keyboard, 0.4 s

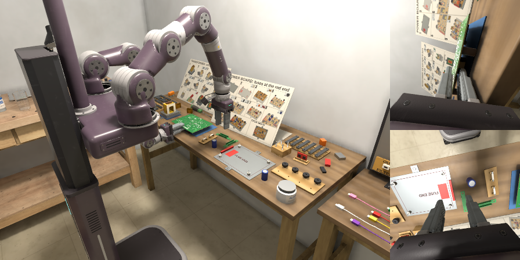R 98 531 1046, 0 100 -1, -60 1 80, 44. L -109 647 1267, 78 0 63, 0 100 0, 16. Base. Camera 678, -2 47 88, 100 5 0

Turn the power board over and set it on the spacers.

L> d2 w1
